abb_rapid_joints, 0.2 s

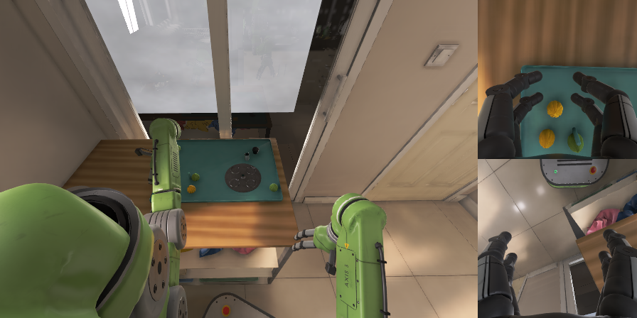R joints -15 -51 95 74 106 164 31, 370 -120 60, 0 0 -100, 0 100 0, 126, tips 18 -74 147, 18 74 147, -18 74 147, -18 -74 147. L joints 36 -14 90 38 105 138 -70, 384 532 82, -17 34 -92, 90 44 0, 43, tips 18 29 147, 18 -29 146, -18 -30 147, -18 30 147. Torso joints 635. Base. Head 25 46. Camera 106 35 663, 63 29 -72, 42 -91 0
T_ROB_R: MoveAbsJ [-15.0,-51.1,95.2,74.0,105.5,164.2,30.5], vmax, fine, tool0;
T_ROB_R: g_MoveTo 126.1;
T_ROB_R: Set_thumb [18.4,-73.8,146.7];
T_ROB_R: Set_index [18.4,73.7,146.7];
T_ROB_R: Set_middle [-18.4,73.7,146.7];
T_ROB_R: Set_ring [-18.4,-73.6,146.7];
T_ROB_L: MoveAbsJ [35.8,-14.4,89.5,37.8,104.6,137.6,-70.1], vmax, fine, tool0;
T_ROB_L: g_MoveTo 42.7;
T_ROB_L: Set_thumb [18.4,29.2,146.6];
T_ROB_L: Set_index [18.4,-29.5,146.4];
T_ROB_L: Set_middle [-18.4,-29.7,146.6];
T_ROB_L: Set_ring [-18.4,29.5,146.6];
Set_torso [635.0];
Set_base [0.0,0.0,0.0];
Set_head [25.0,45.8];

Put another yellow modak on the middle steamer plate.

T_ROB_L: MoveAbsJ [31.5,-17.5,90.8,39.3,103.0,139.8,-67.5], vmax, fine, tool0;
T_ROB_L: g_MoveTo 42.3;
T_ROB_L: Set_thumb [18.4,29.7,147.2];
T_ROB_L: Set_index [18.4,-29.5,146.3];
T_ROB_L: Set_middle [-18.4,-29.3,146.2];
T_ROB_L: Set_ring [-18.4,28.9,146.1];
Set_base [0.0,0.2,0.0];
Set_head [24.9,45.8];
